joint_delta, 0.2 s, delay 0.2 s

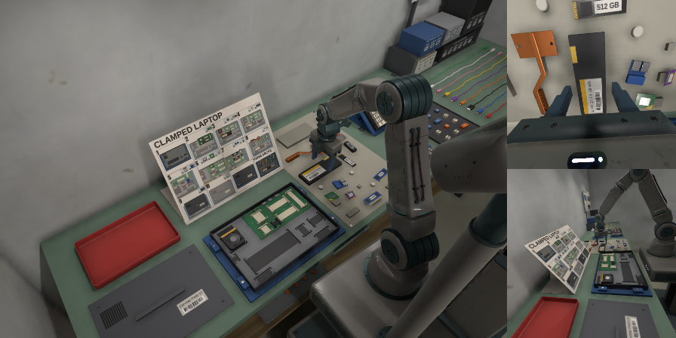R joints 13 22 0 115 0 43 73, 493 -102 50, 0 0 -100, -100 -6 0, 67. Torso joints 440. Base. Camera -131 597 986, 58 -37 -73, -56 -83 -2

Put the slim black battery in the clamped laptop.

R499520499509501472500500 B500500500
